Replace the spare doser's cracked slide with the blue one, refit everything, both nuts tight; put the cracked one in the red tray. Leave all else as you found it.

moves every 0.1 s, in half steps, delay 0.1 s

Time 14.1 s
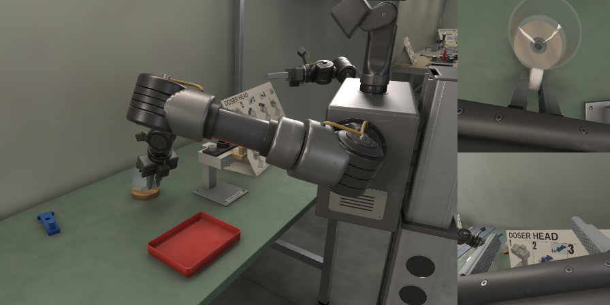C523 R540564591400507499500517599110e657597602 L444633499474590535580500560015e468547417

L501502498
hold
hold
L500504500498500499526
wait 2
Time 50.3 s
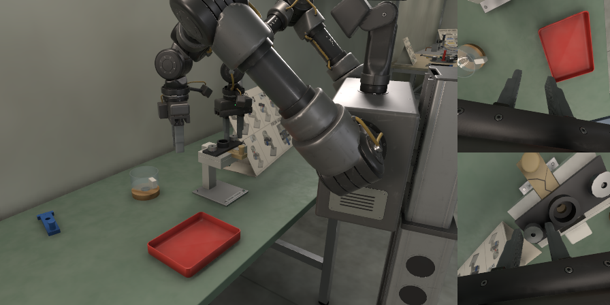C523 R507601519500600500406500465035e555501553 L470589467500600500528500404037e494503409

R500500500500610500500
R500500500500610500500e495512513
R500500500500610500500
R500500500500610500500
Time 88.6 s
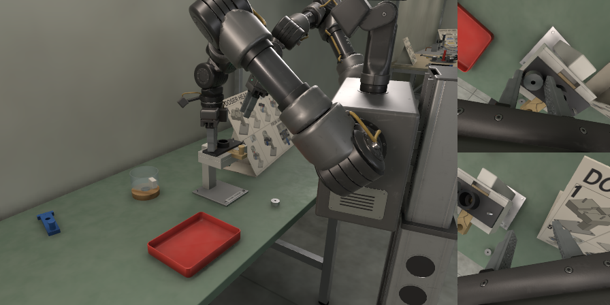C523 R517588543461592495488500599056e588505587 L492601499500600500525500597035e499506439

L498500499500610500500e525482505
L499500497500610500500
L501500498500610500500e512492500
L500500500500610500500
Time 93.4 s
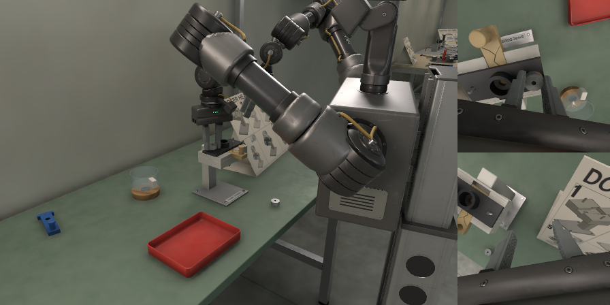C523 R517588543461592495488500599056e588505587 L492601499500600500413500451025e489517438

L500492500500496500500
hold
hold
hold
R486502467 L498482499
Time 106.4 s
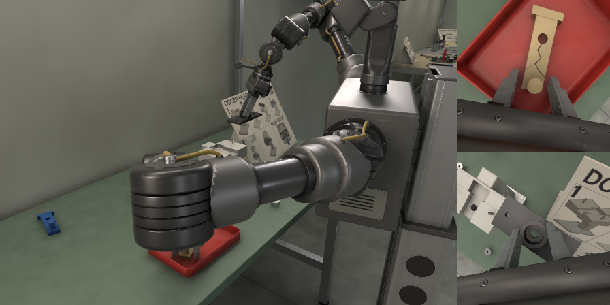C523 R517588543461592495487500599038e588505587 L477644430506593537599500483046e484559347

L499454502
L484432505500496500500
L460422510500492500500
L431430517499486502500
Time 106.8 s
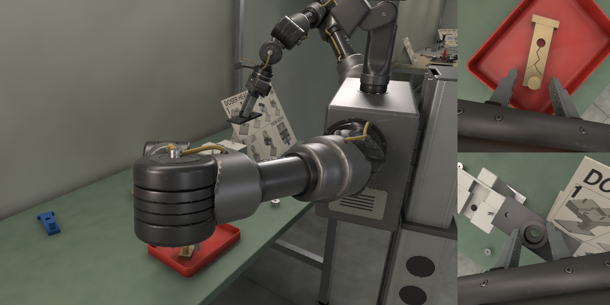C523 R517588543461592495487500599038e588505587 L476636430506593537599500484050e485556346

L407450524499478502500
L391470527499472502500e475474546
L387480527500468500500e473478549
L385486526501468503500e471488553
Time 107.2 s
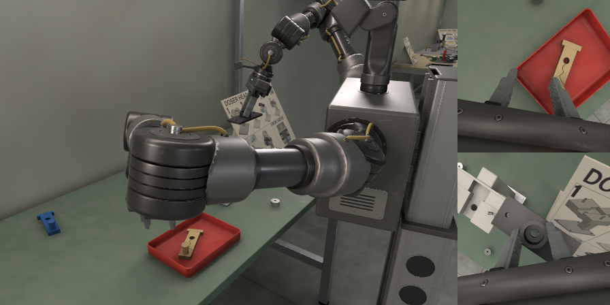C523 R517588543461592495487500599038e588505587 L459625434500593538600501498050e482550352

L385494526503468504500e471496553
L384498528503468504500e471498557
L384500528503466504500e471500561
L384502528503468504500e470504566
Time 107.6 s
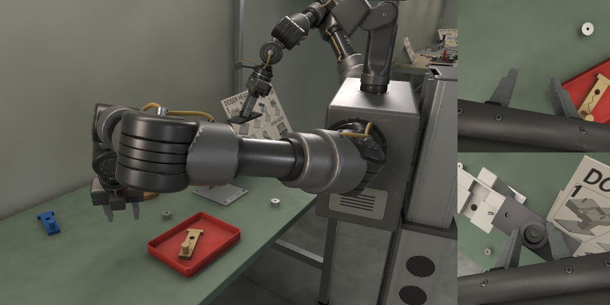C523 R517588543461592495487500599038e588505587 L435623440491592538598501520050e476548363

L384502528505468503500
L384506528507468504500
L384512528507468504500
L386520529507468504500
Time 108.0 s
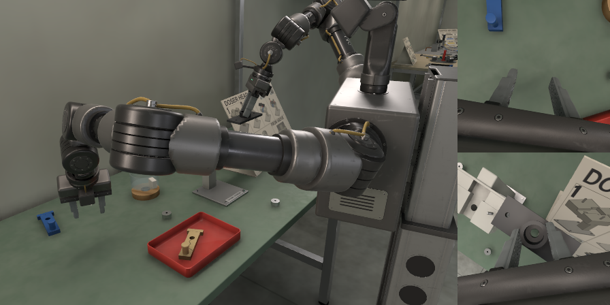C523 R517588543461592495487500599038e588505587 L412623446482591538591501541050e470550378

L391530529505472503500
L408542527504480505500
L436550522503488504500
L464542512
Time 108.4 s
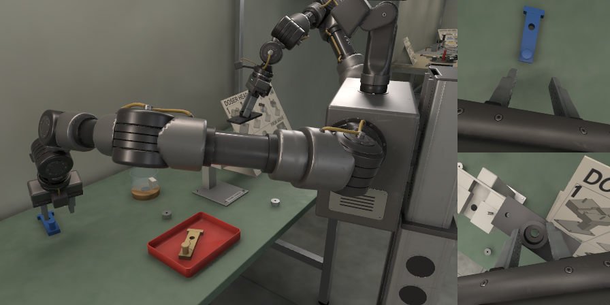C523 R517588543461592495487500599038e588505587 L391629451474589538582499557050e465557398

L484524505
hold
hold
hold
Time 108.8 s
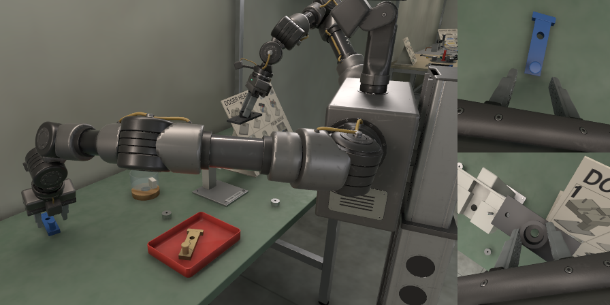C523 R517588543461592495487500599038e588505587 L386635453473589538581500559050e464562405

L492522510
L485546519
L485554524
L487542520
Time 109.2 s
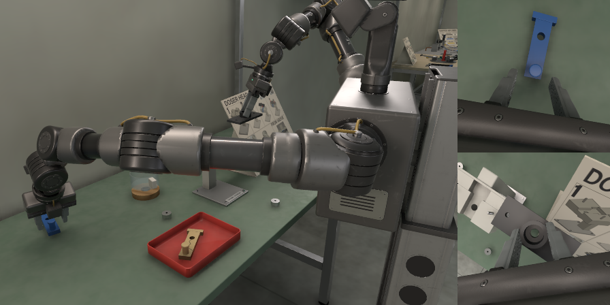C523 R517588543461592495487500599038e588505587 L385639455473589538581500559050e464566409

L492522510
hold
hold
L500500500499500502460
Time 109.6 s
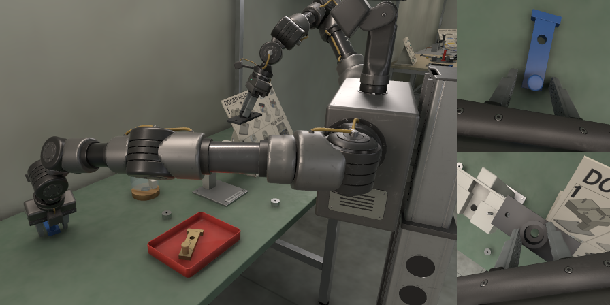C523 R517588543461592495487500599038e588505587 L383644457473589537581500559050e465572416

L499500502499500502460
L500498500500500500460
L500498500500500500470
hold
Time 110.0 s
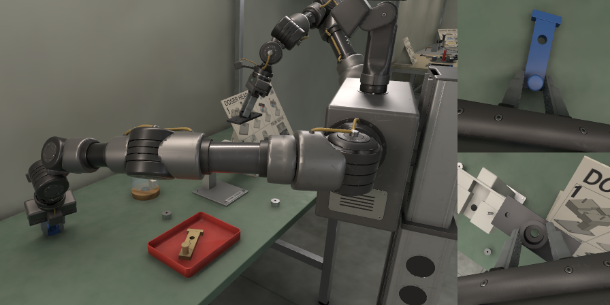C523 R517588543461592495487500599038e588505587 L383644457472589537581500559029e465572415

hold
L503468499
L504434500
L514402503501498498500
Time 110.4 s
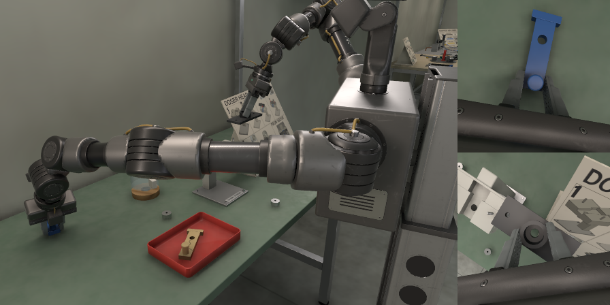C523 R517588543461592495487500599038e588505587 L383643458472589537581501559029e464570415

L529394509501498498500
L547394514501496498500
L563404519501494498500
L578416525502494496500
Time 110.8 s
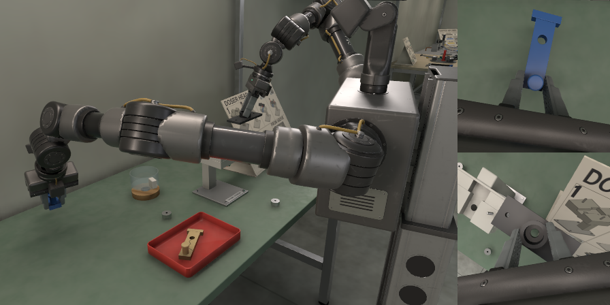C523 R517588543461592495487500599038e588505587 L388623459472589537579500561029e465555407

L589430529502494496500
L599446532502494496500
L604458535501494498500e516464459
L609468535502494496500e515468469
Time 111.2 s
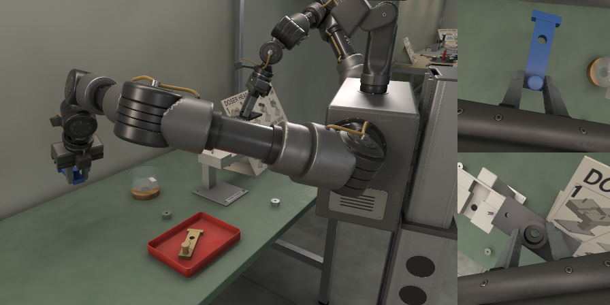C523 R517588543461592495487500599038e588505587 L405608465471588536576499564029e468544395

L609476535502494496500
L612482537502494496500
L612484537502494496500
L612484537502494496500
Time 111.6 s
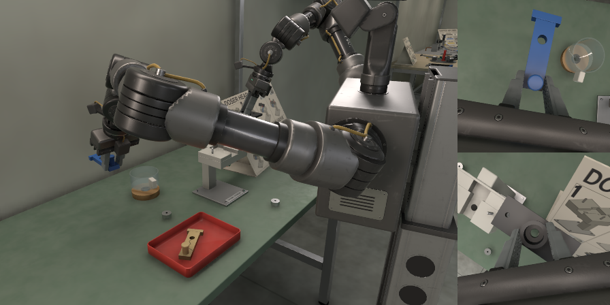C523 R517588543461592495487500599038e588505587 L427602471470588536573497568029e471539390

L612484537501494498500
L614484538501494498500
L613482539502494496500e512460541
L612484537502494496500e517454548
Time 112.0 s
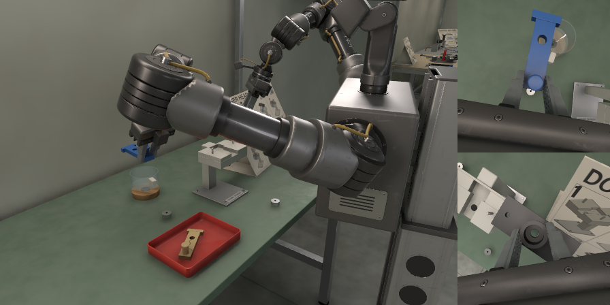C523 R517588543461592495487500599038e588505587 L449599479469588536570496571029e472534393

L612484537502494496500e529438555
L612484537502494496500e536436563
L614484538502494496500e538440571
L614486538502494496500
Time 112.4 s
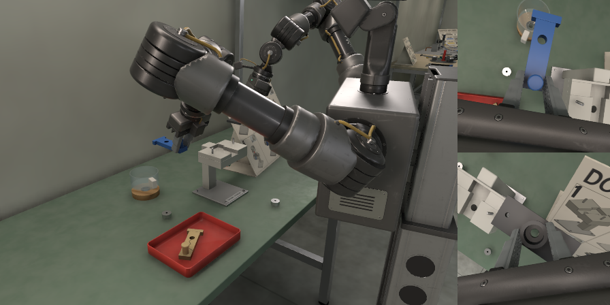C523 R517588543461592495487500599038e588505587 L472595486469588536567494574029e477523404

L612490537501494498500
L610496536501494498500
L610504536501494498500
L603520532
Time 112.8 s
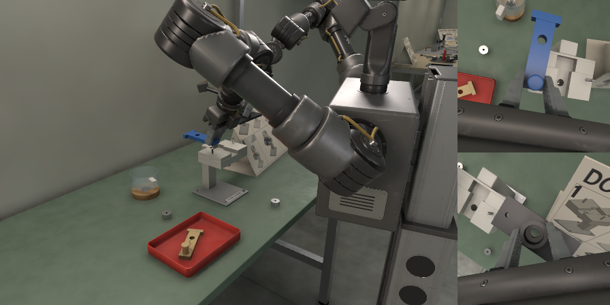C523 R517588543461592495487500599038e588505587 L494593493468588535564492577029e486513420

L588538528
L555544517
L525538509501500498500e512512541
L504522500
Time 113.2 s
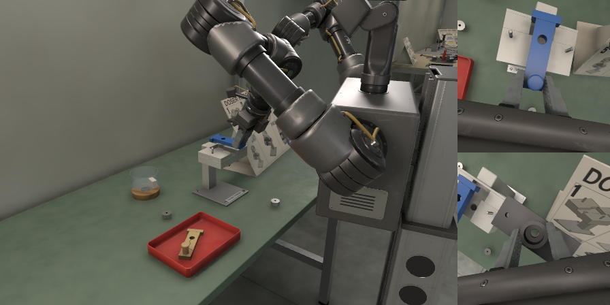C523 R517588543461592495487500599038e588505587 L512599499468588535562492578029e495511438

hold
L501500498
hold
hold
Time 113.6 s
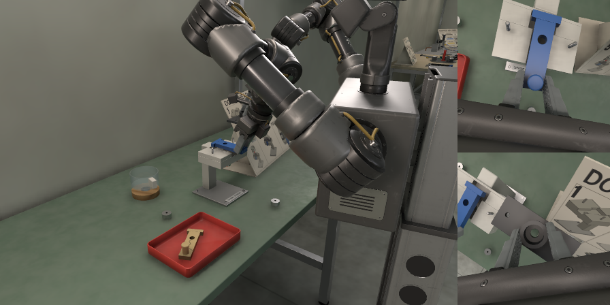C523 R517588543461592495487500599038e588505587 L513602499468588535562491578029e495512440

hold
L500500500
L500504500
L498508499
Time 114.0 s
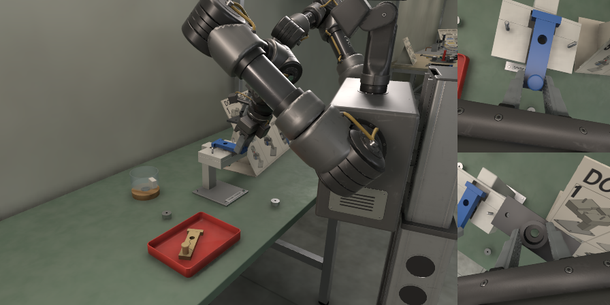C523 R517588543461592495487500599038e588505587 L513602499468588535562491578029e495512440

L498508499
L497506496
L499504497496500503500
L499506497493500505500e523486517
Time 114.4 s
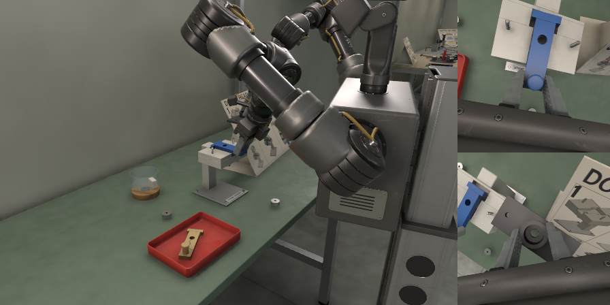C523 R517588543461592495487500599038e588505587 L512604499468588535562492578029e494513441

L500510500492498507500
L500510500494498506500e527488522
L500512500495500504500e522492519
L500510500495500504500e519492515
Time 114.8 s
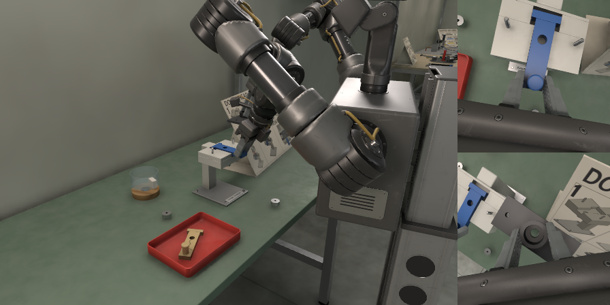C523 R517588543461592495487500599038e588505587 L512606499464588530562498579029e498511445

L500506500496500503500e512496511
hold
hold
hold
L501500498500500500517
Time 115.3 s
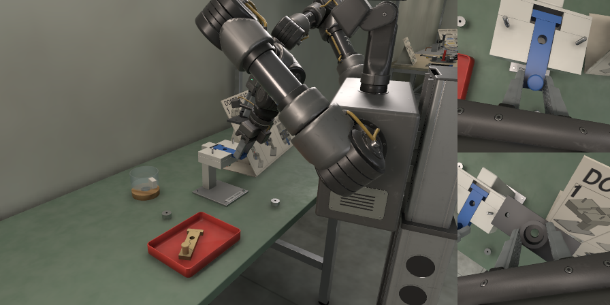C523 R517588543461592495487500599038e588505587 L512607499463589528562500579029e501510447

hold
hold
hold
L503490499
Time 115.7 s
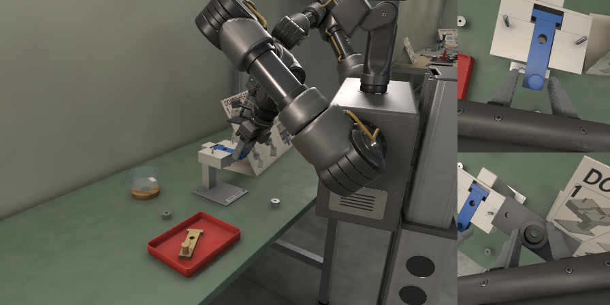C523 R517588543461592495487500599038e588505587 L512607499463589528562500579046e501510447

L508464493
L506440485501498498500
L484430471501492494500
R497498489 L453440461501484489500
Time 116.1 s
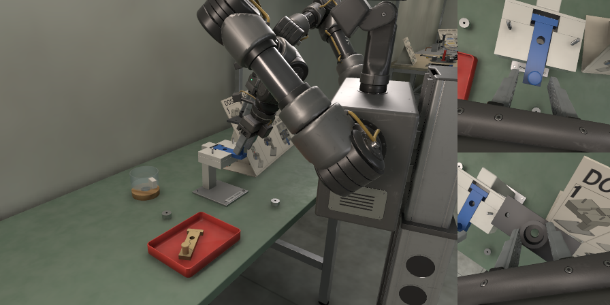C523 R517588543461592495487500599038e588505587 L513601498463589528562500579046e502506443

R481502464 L419472456502472480500
R465504439 L399504456501460473500
R452506421 L391526458500454470500
R448506412e424480426 L391532461499454472500e442550440
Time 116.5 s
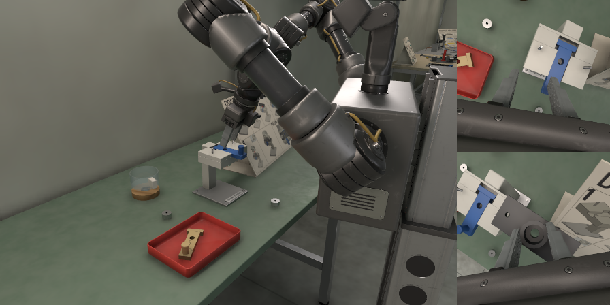C523 R514588537461592495487500599038e582503582 L500594490470592523546493588046e492507424

R453508408e425482420 L397538464499452477500
R456510410e427490421 L400546466496452477500
R459516418e432500428 L406558467496452477500
R462522433e442506440 L412572470494452478500
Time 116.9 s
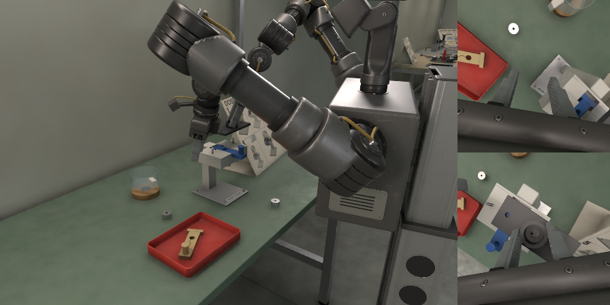C523 R504590519461592495487500599038e566500567 L478602482482597514512488598046e481518414

R474526456e458510461 L421586473493450480500
R489522478 L439596478492452482500
L459604484490454485500
L472606489491462488500
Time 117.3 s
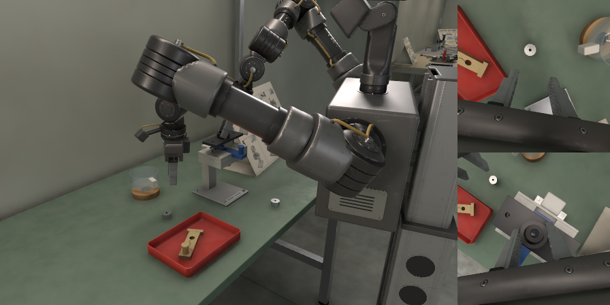C523 R498595509461592495487500599038e557502558 L462618476494600505477493597046e473532414

L485594494493476492500
R500500500 L493572496497488496500
L498538499
hold
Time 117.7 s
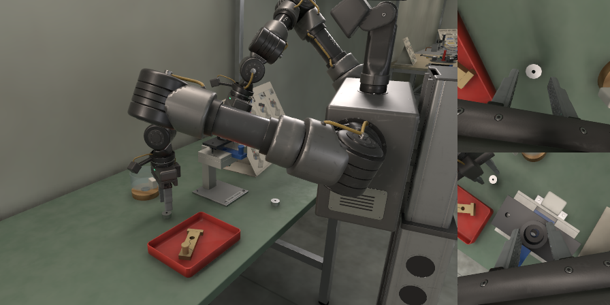C523 R498596509461592495487500599038e557502558 L458637475501600500458501591046e469546419

hold
hold
hold
hold
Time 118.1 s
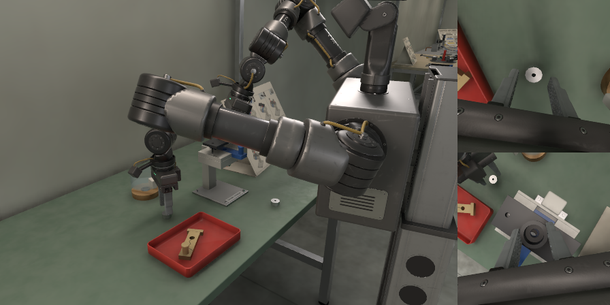C523 R498596509461592495487500599038e557502558 L458639475500600500458500591046e468547419

hold
R500502500
R498506499
R498508499
R498510499
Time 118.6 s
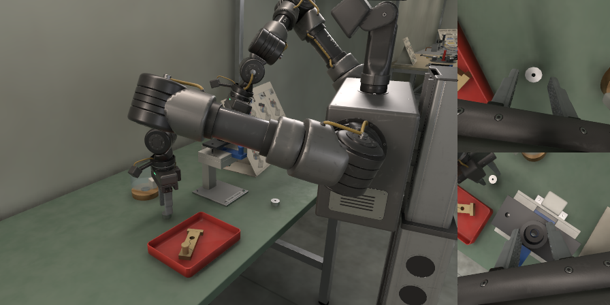C523 R498596509461592495487500599038e556502558 L458639475500600500458500591046e468547419

R500512500
R502512501
R502512501
R500512500
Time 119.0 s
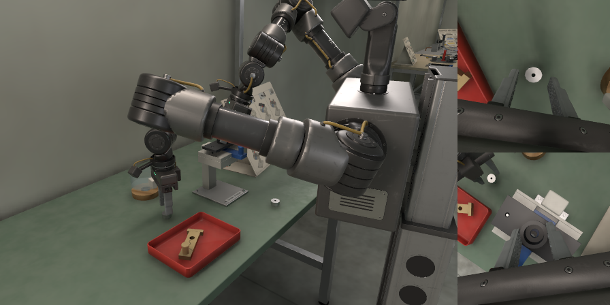C523 R498599509461592495487500599038e555504558 L458639475500600500458500591046e468547419

R500512500
R500512500
R503510499
R503506499
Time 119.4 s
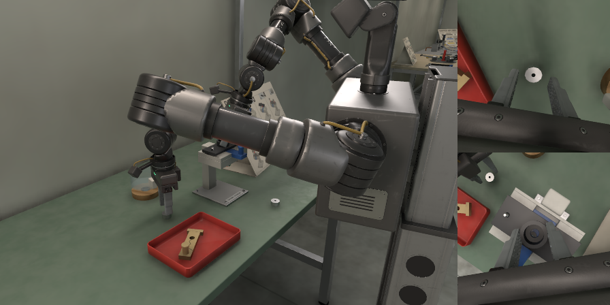C523 R498601509461592495487500599038e553505558 L458639475500600500458500591046e468547419

R500502500
hold
hold
L500516500
L500528500
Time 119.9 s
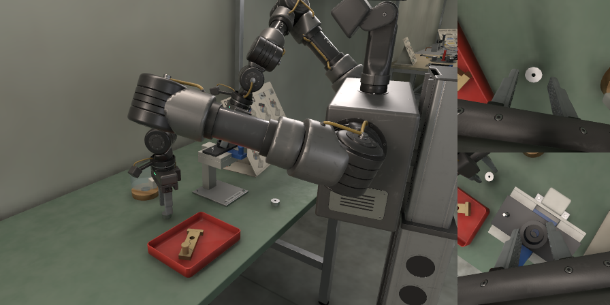C523 R498602509461592495487500599038e553505558 L458639475500600500458500591046e468547419

L500532500
L500524500e499510506
L501514498
hold
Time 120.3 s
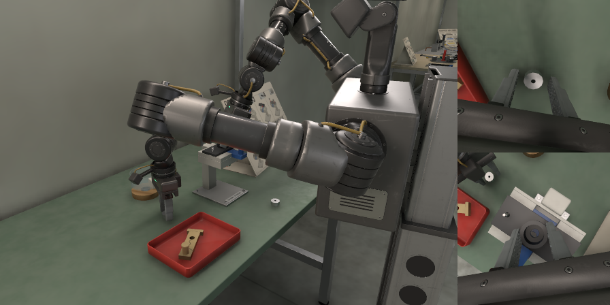C523 R498602509461592495487500599038e553505558 L458645475500600500458500591046e468550420

hold
L500500500500500500470
hold
hold
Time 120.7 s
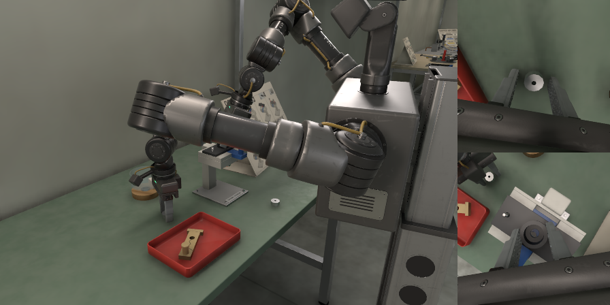C523 R498602509461592495487500599038e553506558 L458645475500600500458500591040e468550420

hold
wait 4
R500500500500500500514
hold
hold
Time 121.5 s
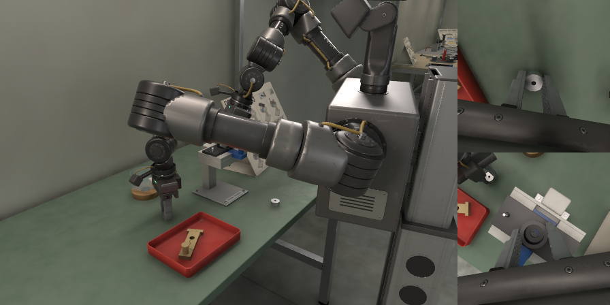C523 R498602509461592495487500599038e553506558 L458645475500600500458500591025e468550420

hold
R507484499500500500492
R516454500
R537442491
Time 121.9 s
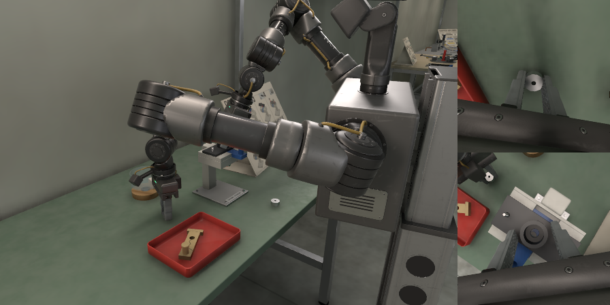C523 R498601509461592495487500599048e553505558 L458645475500600500458500591025e468550420

R566456475e549456486
R587488461504492497500e536460472
R590516456512476495500e514472462
R581534460518456492500e496486461
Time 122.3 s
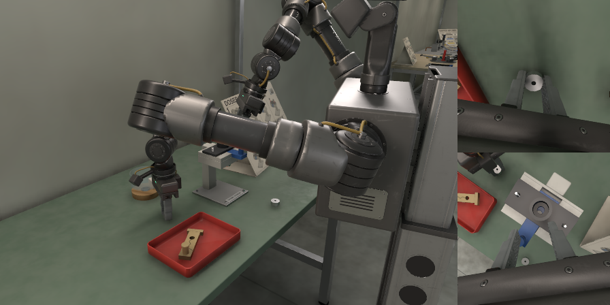C523 R510593505461592495486499599044e562497556 L458645475500600500458500591025e468550420

R568540467523440487500
R556542474524430486500
R552546476525426484500
R546550479524426486500e460520469
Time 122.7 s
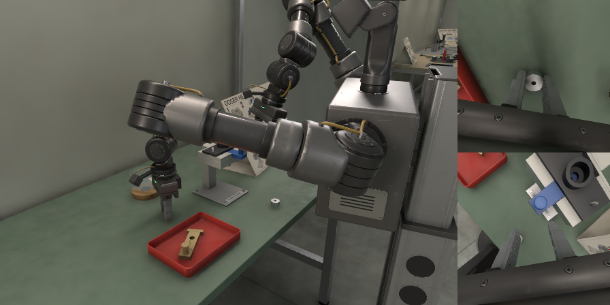C523 R525600498469595496449487585044e560496548 L458645474500600500458500591025e468550420

R541556479521426487500e455526466
R536560484518426485500e447534471
R532562488516424484500e443542475
R526564489513424484500e441550479
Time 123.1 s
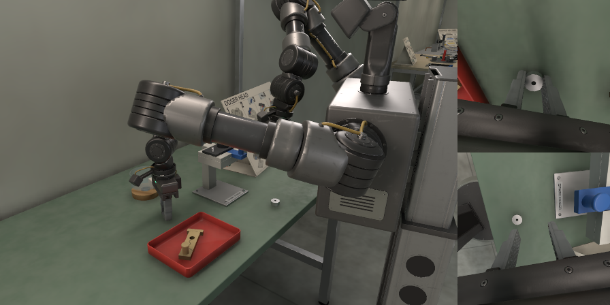C523 R533611494481598498413484546044e550501542 L458645474500600500458500591025e468550420

R521566491510424485500e442558482
R517568494509424484500e442562484
R515570494507424483500
R513572498505436487500
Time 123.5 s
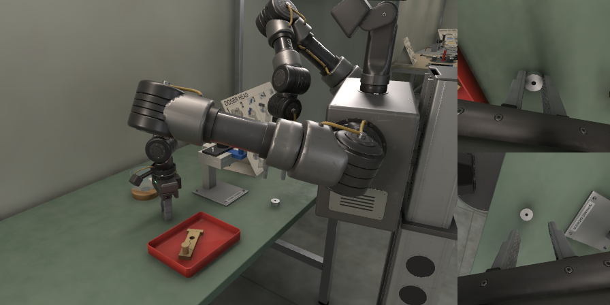C523 R538625492493600499401493493044e539512537 L458645474500600500458500591025e468550420

R508568498502458492500
R504552500500478496500
R500526500
R500506500500498500500
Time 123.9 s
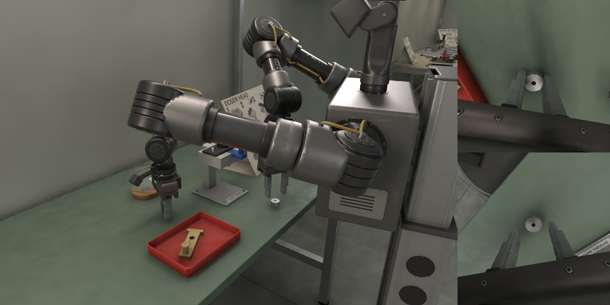C523 R539638491500600500408500461044e529526535 L458645475500600500458500591025e468550420

hold
hold
hold
R500514500
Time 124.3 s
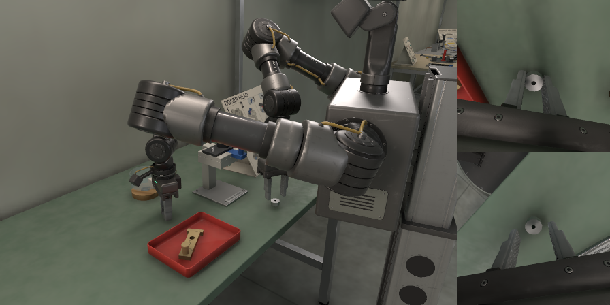C523 R539639491500600500408500460044e528527535 L458645475500600500458500591025e468550420

R501528498
R503532499
R500522500
R500512500
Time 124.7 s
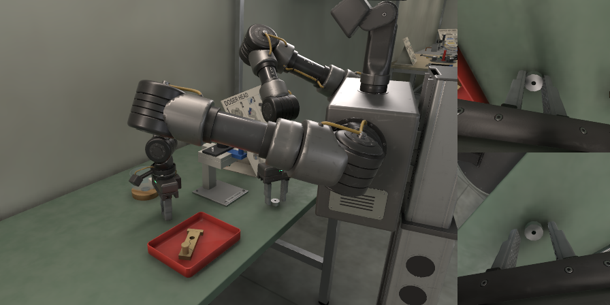C523 R540644491501600500408500460044e526531534 L458645475500600500458500591025e468550420

R500504500
hold
R500500500500500500472
hold
hold
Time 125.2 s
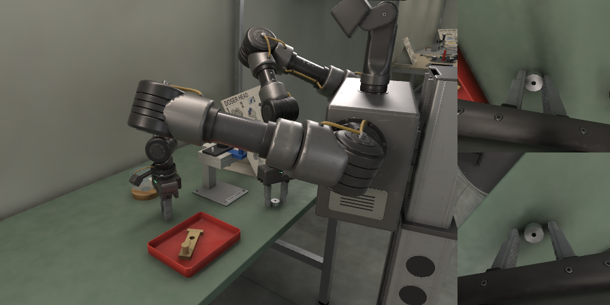C523 R540645491500600500408500460044e525532533 L458645475500600500458500591025e468550420

hold
hold
hold
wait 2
R501470503e517468507 L502468501
